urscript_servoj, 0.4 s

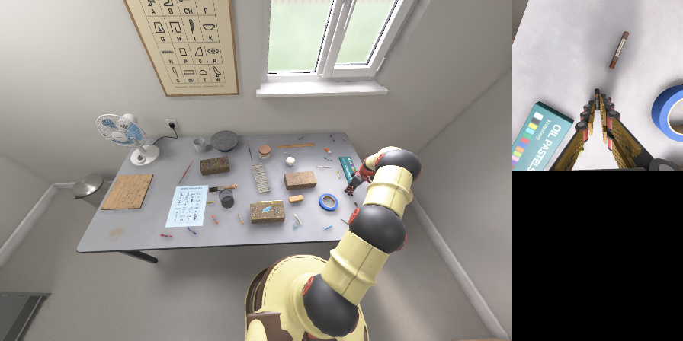R joints 39 55 22 62 0 42 -71, 586 -453 19, -1 1 -100, -52 85 1, 10. Torso joints 249. Base. Head -3 53. Camera 53 181 993, 60 -3 -80, -5 -100 0
servoj([0.6855, 0.9514, 0.3766, 1.0898, 0.0052, 0.7279, -1.2374])
rq_move(236)
set_torso([0.249])
set_base([0.000, 0.000, 0.0000])
set_head([-0.0499, 0.9211])

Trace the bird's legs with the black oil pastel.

servoj([0.6787, 0.9049, 0.3862, 1.1286, 0.0052, 0.7269, -1.2392])
rq_move(255)
